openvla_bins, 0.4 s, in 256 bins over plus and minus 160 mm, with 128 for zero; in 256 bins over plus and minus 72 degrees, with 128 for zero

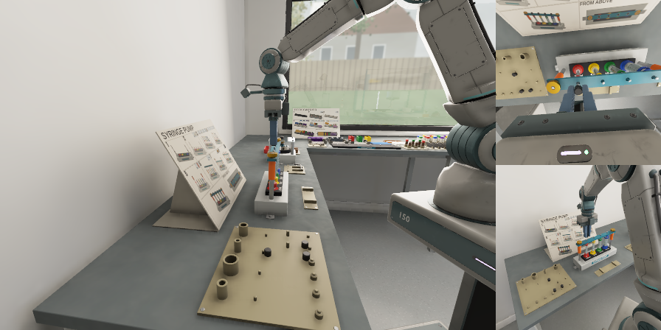R 80 -76 733, 2 97 26, 17 -26 95, 15. Camera 338, -1 -96 -26

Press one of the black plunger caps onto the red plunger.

128 138 130 128 128 129 1
